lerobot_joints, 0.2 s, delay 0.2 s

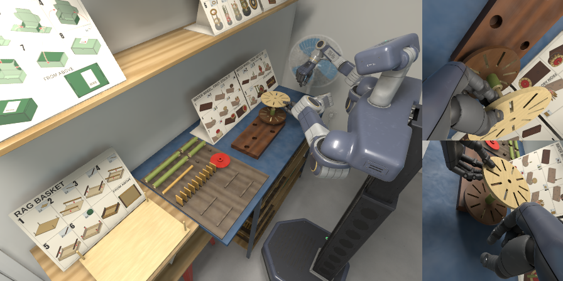R joints 72 87 -70 37 109 -107 -96, 435 -552 216, 0 1 -100, 37 93 1, 5, tips 15 32 125, 16 61 125, 6 44 74, -10 40 66, -22 39 59. L joints -58 88 -119 35 57 -75 -86, 450 -331 183, 99 -17 1, -2 -9 100, 2, tips 15 -36 124, 21 -53 126, 5 -53 125, -13 -51 121, -28 -49 109. Torso joints 623. Base. Camera 54 860 990, 46 -58 -67, -79 -61 -2
{"right_j1.pos": 71.7, "right_j2.pos": 86.8, "right_j3.pos": -69.8, "right_j4.pos": 37.0, "right_j5.pos": 109.5, "right_j6.pos": -106.6, "right_j7.pos": -96.0, "right_grip.pos": 5, "right_thumb_x.pos": 15.1, "right_thumb_y.pos": 32.3, "right_thumb_z.pos": 124.6, "right_index_x.pos": 15.7, "right_index_y.pos": 61.1, "right_index_z.pos": 125.2, "right_middle_x.pos": 6.4, "right_middle_y.pos": 43.6, "right_middle_z.pos": 74.3, "right_ring_x.pos": -9.9, "right_ring_y.pos": 40.0, "right_ring_z.pos": 65.8, "right_little_x.pos": -21.6, "right_little_y.pos": 39.4, "right_little_z.pos": 59.0, "left_j1.pos": -57.7, "left_j2.pos": 88.3, "left_j3.pos": -119.2, "left_j4.pos": 35.2, "left_j5.pos": 57.4, "left_j6.pos": -74.8, "left_j7.pos": -85.5, "left_grip.pos": 2, "left_thumb_x.pos": 14.7, "left_thumb_y.pos": -36.2, "left_thumb_z.pos": 124.1, "left_index_x.pos": 21.3, "left_index_y.pos": -52.9, "left_index_z.pos": 126.2, "left_middle_x.pos": 5.2, "left_middle_y.pos": -52.7, "left_middle_z.pos": 125.2, "left_ring_x.pos": -12.8, "left_ring_y.pos": -51.1, "left_ring_z.pos": 121.0, "left_little_x.pos": -27.9, "left_little_y.pos": -48.6, "left_little_z.pos": 108.7, "t1.pos": 623.2, "forward.pos": 0.0, "left.pos": 0.0, "turn_left.pos": 0.0}

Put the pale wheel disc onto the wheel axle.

{"right_j1.pos": 71.7, "right_j2.pos": 86.8, "right_j3.pos": -69.8, "right_j4.pos": 37.1, "right_j5.pos": 109.5, "right_j6.pos": -106.6, "right_j7.pos": -96.0, "right_grip.pos": 6, "right_thumb_x.pos": 15.0, "right_thumb_y.pos": 31.6, "right_thumb_z.pos": 124.2, "right_index_x.pos": 15.1, "right_index_y.pos": 62.3, "right_index_z.pos": 125.8, "right_middle_x.pos": 6.3, "right_middle_y.pos": 43.5, "right_middle_z.pos": 74.3, "right_ring_x.pos": -10.0, "right_ring_y.pos": 40.0, "right_ring_z.pos": 66.2, "right_little_x.pos": -21.4, "right_little_y.pos": 39.4, "right_little_z.pos": 59.1, "left_j1.pos": -57.9, "left_j2.pos": 87.5, "left_j3.pos": -119.8, "left_j4.pos": 35.3, "left_j5.pos": 56.2, "left_j6.pos": -74.4, "left_j7.pos": -83.8, "left_grip.pos": 0, "left_thumb_x.pos": 18.8, "left_thumb_y.pos": -81.2, "left_thumb_z.pos": 97.1, "left_index_x.pos": 17.4, "left_index_y.pos": -18.7, "left_index_z.pos": 105.5, "left_middle_x.pos": 4.2, "left_middle_y.pos": -44.7, "left_middle_z.pos": 121.2, "left_ring_x.pos": -12.0, "left_ring_y.pos": -46.8, "left_ring_z.pos": 118.9, "left_little_x.pos": -27.9, "left_little_y.pos": -47.6, "left_little_z.pos": 108.7, "t1.pos": 623.2, "forward.pos": 0.0, "left.pos": 0.0, "turn_left.pos": 0.0}
